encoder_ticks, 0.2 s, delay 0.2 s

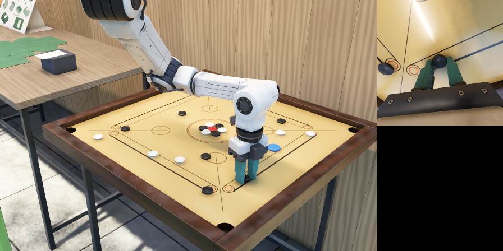R joints -33 45 104 113 -44 -97 19, 567 -223 14, 0 0 -100, 98 -21 0, 30. Torso joints 432. Base. Camera -151 -767 626, 60 65 -46, 73 -68 0
1672,2561,3229,3336,1549,943,2269,30,432,0,0,2048

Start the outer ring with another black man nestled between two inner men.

1627,2587,3214,3367,1518,924,2267,26,432,0,0,2048
